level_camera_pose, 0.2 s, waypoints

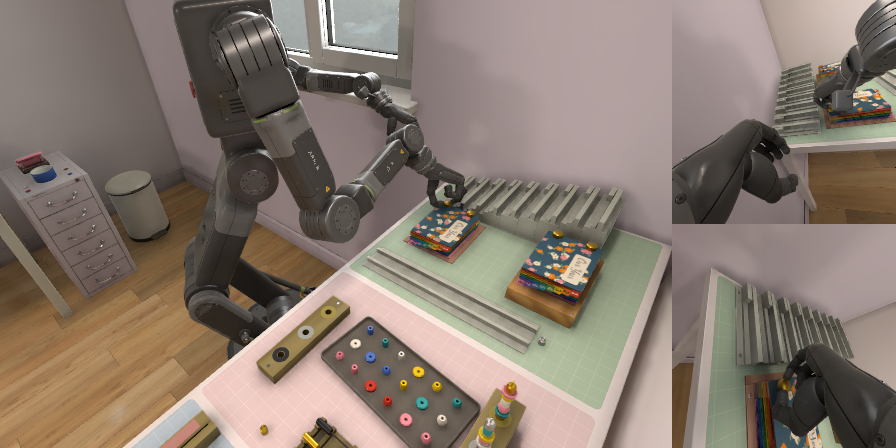R 258 603 843, 9 96 -26, 99 -5 16, 7, tips 17 32 106, 18 62 108, 6 46 63, -10 43 56, -22 41 51. L 170 532 1059, 5 93 -37, -93 18 31, 31, tips 15 -24 124, 21 -70 125, 4 -69 125, -12 -70 122, -28 -72 109. Base. Camera 644, -4 60 80, 100 7 0
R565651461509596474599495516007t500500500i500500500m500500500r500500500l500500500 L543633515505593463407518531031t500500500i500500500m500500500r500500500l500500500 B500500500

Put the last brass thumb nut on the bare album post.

R564651461501596472599495486000t501503499i501497498l500500501
